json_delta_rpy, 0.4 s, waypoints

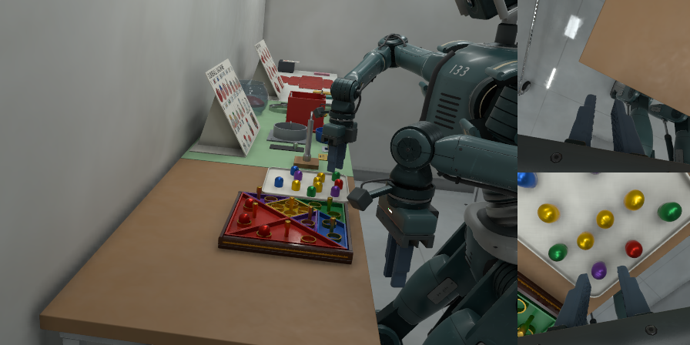R 317 -262 84, 0 1 -100, -52 -85 -1, 33. L 244 395 122, 0 0 -100, 24 -97 0, 20. Base. Camera 401 1148 517, 8 -94 -32, -99 -11 8

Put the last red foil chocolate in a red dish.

{"right": {"position": {"x": -18.8, "y": -42.5, "z": -29.1}, "rotation": {"roll": -0.4, "pitch": 0.2, "yaw": -0.1}}, "left": {"position": {"x": -0.3, "y": 0.2, "z": -0.2}}, "base": {"forward": 0.1, "left": 0.0, "turn_left": 0.0}}
